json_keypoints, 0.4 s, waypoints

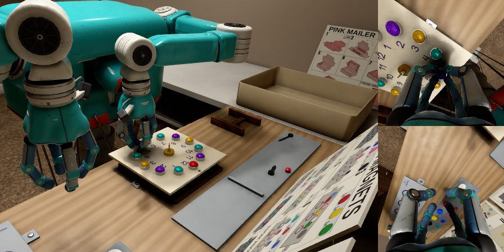R 381 -327 138, -1 0 -100, 96 -27 -1, 31, tips 0 -22 123, 22 0 123, 0 22 123, -22 0 123. L 293 -90 60, 1 0 -100, -29 -96 0, 18, tips 0 15 123, 15 0 123, 0 -16 122, -16 0 122. Base. Camera 735 -515 419, -51 73 -46, 80 60 6
{"right": {"points": [381.8, -327.5, 257.7, 356.4, -320.2, 137.9, 405.2, -334.2, 137.4], "thumb": [0.0, -22.3, 123.1], "index": [22.2, 0.0, 122.9], "middle": [0.0, 21.9, 123.2], "ring": [-22.1, 0.0, 123.4]}, "left": {"points": [291.8, -89.7, 180.1, 287.6, -107.7, 60.0, 298.4, -71.8, 60.1], "thumb": [0.0, 15.4, 123.1], "index": [14.9, 0.0, 122.7], "middle": [0.0, -15.6, 122.5], "ring": [-16.4, 0.0, 122.2]}, "base": [0.0, 0.0, 0.000]}

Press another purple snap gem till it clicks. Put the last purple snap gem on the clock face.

{"right": {"points": [382.0, -327.6, 257.9, 356.5, -320.4, 138.2, 405.4, -334.3, 137.7], "thumb": [0.0, -21.8, 123.2], "index": [21.7, 0.0, 122.9], "middle": [0.0, 21.8, 123.2], "ring": [-22.2, 0.0, 123.4]}, "left": {"points": [291.4, -89.2, 171.1, 289.5, -100.1, 51.1, 296.0, -78.3, 51.2], "thumb": [0.0, 10.4, 120.1], "index": [7.8, 1.0, 119.6], "middle": [1.0, -8.6, 120.5], "ring": [-11.5, 1.0, 121.2]}, "base": [0.1, 0.0, 0.000]}
